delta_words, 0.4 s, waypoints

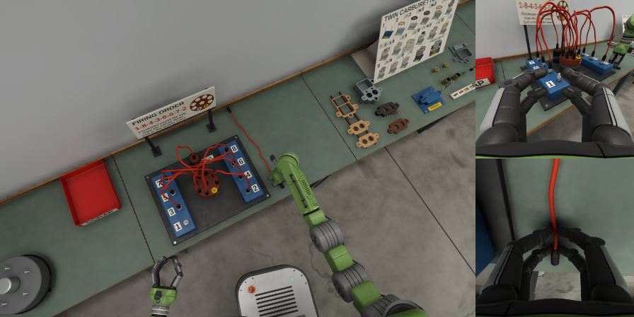R 231 1339 355, 0 100 0, 84 0 54, 5, tips 19 -10 147, 18 12 146, -18 13 147, -18 -13 147. L -225 1167 -16, 10 17 98, 100 -1 -10, 23, tips 18 19 147, 18 -19 146, -18 -20 147, -18 19 147. Base. Camera 1354, 3 95 32, 100 -3 0

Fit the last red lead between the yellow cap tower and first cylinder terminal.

R down 1 close 5t500508500i500493500m500500499r500500499 L right 0 close 1t500500500i500500500m500500500r500500500 B500500500
